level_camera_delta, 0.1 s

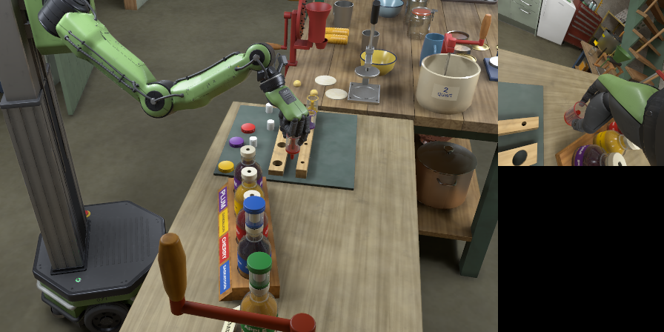R 109 761 1161, 0 100 0, 70 0 -71, 18, tips 15 24 124, 15 71 125, 7 44 65, -10 42 57. Base. Camera 941, 0 59 81, 100 1 0

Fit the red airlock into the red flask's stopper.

R479472457500517501485t501514497i501486497m500501498r500501499 B500500500
